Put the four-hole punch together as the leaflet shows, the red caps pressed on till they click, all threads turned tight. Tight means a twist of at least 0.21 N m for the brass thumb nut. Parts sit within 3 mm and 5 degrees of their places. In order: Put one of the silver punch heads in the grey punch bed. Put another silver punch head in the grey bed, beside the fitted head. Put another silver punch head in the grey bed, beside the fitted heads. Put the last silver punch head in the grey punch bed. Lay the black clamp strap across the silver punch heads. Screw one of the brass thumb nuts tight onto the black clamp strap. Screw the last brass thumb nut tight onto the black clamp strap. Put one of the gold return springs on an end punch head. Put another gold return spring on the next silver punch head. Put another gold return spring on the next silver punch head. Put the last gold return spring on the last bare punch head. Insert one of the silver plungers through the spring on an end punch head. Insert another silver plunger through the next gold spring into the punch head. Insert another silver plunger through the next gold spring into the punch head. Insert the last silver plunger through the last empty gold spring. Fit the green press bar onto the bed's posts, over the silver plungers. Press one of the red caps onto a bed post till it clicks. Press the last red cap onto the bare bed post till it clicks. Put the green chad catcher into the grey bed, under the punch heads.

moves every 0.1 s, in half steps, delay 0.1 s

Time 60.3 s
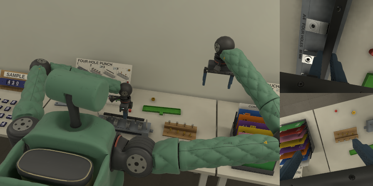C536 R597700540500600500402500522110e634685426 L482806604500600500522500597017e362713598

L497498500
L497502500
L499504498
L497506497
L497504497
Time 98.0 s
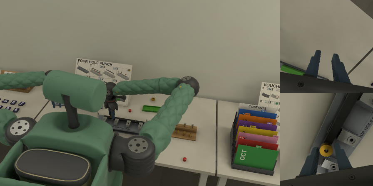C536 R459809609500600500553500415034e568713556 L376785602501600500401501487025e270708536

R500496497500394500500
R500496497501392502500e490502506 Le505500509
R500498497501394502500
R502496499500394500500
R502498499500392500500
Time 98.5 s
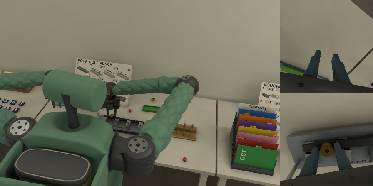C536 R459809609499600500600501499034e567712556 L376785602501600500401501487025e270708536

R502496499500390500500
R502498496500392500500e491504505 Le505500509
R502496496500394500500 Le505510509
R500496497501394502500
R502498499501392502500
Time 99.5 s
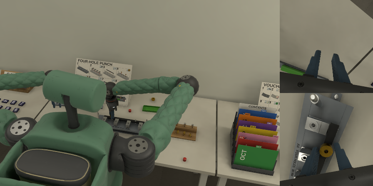C536 R459809609500600500458500591034e567712556 L376785602501600500401501487025e269709536

R502496499500390500500
R503498497500394500500e491504505
R503496497500392500500
R500496497500392500500
R500498497500394500500
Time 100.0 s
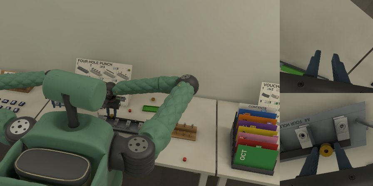C536 R460809609500600500401500513034e567711556 L376785602501600500401501487025e270708537

R502498499500394500500
R502498499500416500500
R500496497500458500500
R500496497
hold
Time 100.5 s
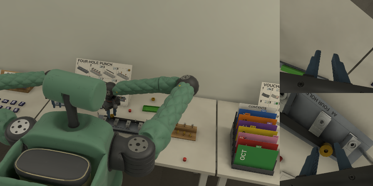C536 R459809609500600500420500439034e567712556 L376785602501600500401501487025e269708537

hold
R503498497500500500466
hold
hold
R500496497
R500496497500524500500
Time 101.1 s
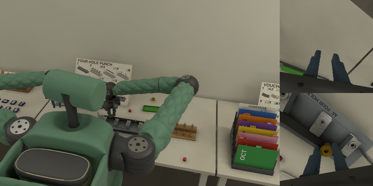C536 R460809609500600500421500439025e567712556 L376785602501600500401501487025e269708537

R500496497500568500500
R500496497500598500500
R500496497500606500500e491510505
R500496497500606500500
R500496497500608500500
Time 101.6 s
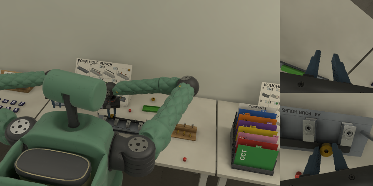C536 R460809609500600500400500497025e567713556 L376785602501600500401501487025e269708536

R500496497500610500500
R500496497502608499500e492510506
R500496497502606499500
R500496497500608500500e490508506
R500496497500606500500
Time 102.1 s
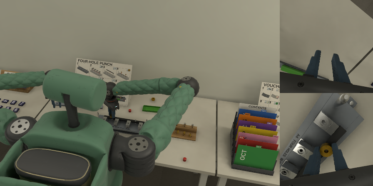C536 R460809609500600500445500583025e568714556 L376785602501600500401501487025e269708536

R500496497500608500500
R500496497500606500500
R500496497500610500500e491508505
R500496497500608500500
R500496497500608500500
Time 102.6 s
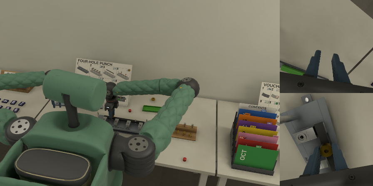C536 R460809609500600500541500591025e568715556 L376785602501600500401501487025e269709536

R500496497500600500500
R500496497500584500500
R500496497500572500500e491508505
R500496497500568500500
R500496497500568500500
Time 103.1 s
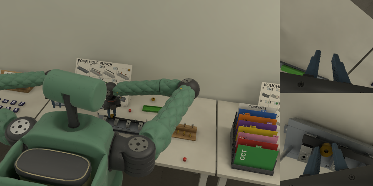C536 R460809609500600500595500530025e568716556 L376785602501600500401501487025e269709536

R500496497500566500500
R500496497500568500500
R500496497500568500500e491508505
R500496497500568500500
R500496497500570500500
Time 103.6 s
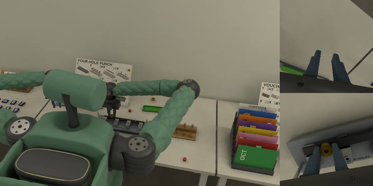C536 R460809609500600500595500468025e569717555 L376785602501600500401501487025e269709536

R500496497500560500500
R502496499500476500500
hold
hold
hold
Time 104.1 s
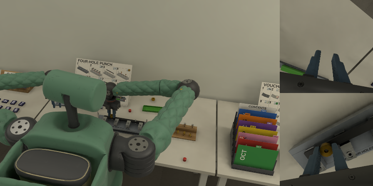C536 R460809609500600500589500454025e569718555 L376785602501600500401501487025e269709536

hold
R502498499501498502510
hold
hold
hold
hold
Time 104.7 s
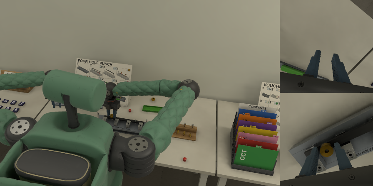C536 R459810609500600500589500455035e569718555 L376785602501600500401501487025e269709536

hold
hold
R506476500
R509458505500498500511
R524452519500496500500e502478499 Le505500509
R540460535500488500500e509484495
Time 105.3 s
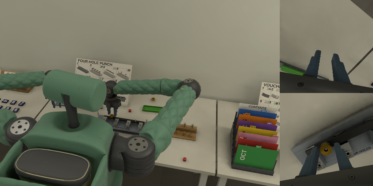C536 R461805610500600500589501455043e570716555 L376785602501600500401501487025e269709536

R562468558500472500500e514492491 Le506496510
R578484571500454500500e516504492
R590496579500440500500e515512490 Le505508509
R590504579500434500500e509516495
R587514579500432500500e503524500
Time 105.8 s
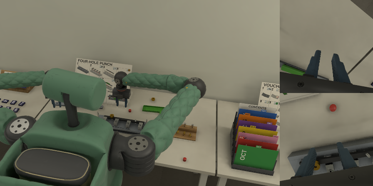C536 R478799626499600500599501486046e576712551 L376785602501600500401501487025e270708537

R588508583503426500500
R587512579503426500500
R589512582502424499500
R589514582502424499500
R585516580500428500500
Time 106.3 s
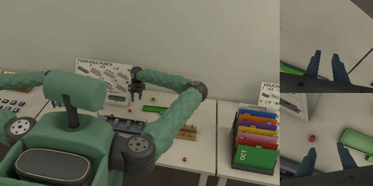C536 R502803648500600499586501551046e577717550 L376785602501600500401501487025e269709536

R589518582501430502500
R585518580503434500500
R578520571502444499500
R560520556502458499500
R540522535503476500500
